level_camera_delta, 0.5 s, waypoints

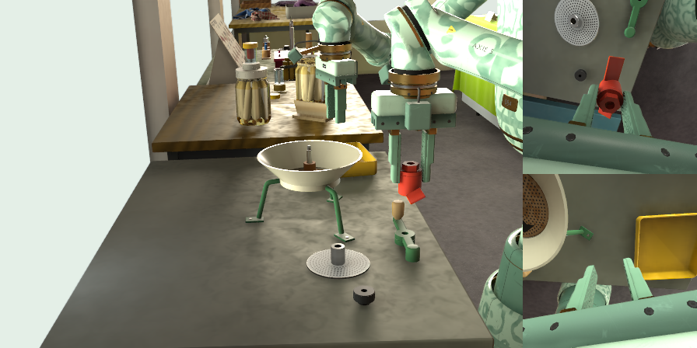R 143 325 1314, 0 100 0, -28 0 96, 38. L 203 310 875, -1 100 0, 100 1 -1, 32. Base. Camera 494, -2 32 95, 100 5 0

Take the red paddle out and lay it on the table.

R454491386500481501500 L512614474500500500468 B500500500
